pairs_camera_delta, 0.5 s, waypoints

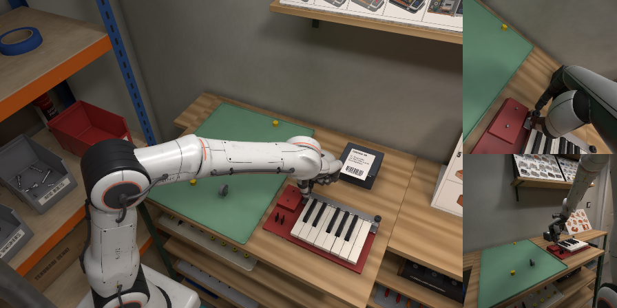R 235 104 1063, 8 71 69, 54 -62 57, 5, tips 20 47 177, 22 84 178, 9 63 99, -14 58 88, -31 57 80. Base. Camera 1801, -9 -69 -71

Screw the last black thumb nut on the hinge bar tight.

position x=-1 y=+0 z=+0 rotation rx=+0.6 ry=+0.3 rz=+0.2 grip=-5 thumb thumb_x=-16 thumb_y=+8 thumb_z=+0 index index_x=+15 index_y=-7 index_z=-1 middle middle_x=+0 middle_y=+0 middle_z=+0 ring ring_x=+0 ring_y=+0 ring_z=+0 little little_x=+1 little_y=+0 little_z=+0 | base forward=+0 left=+0 turn_left=+0.0
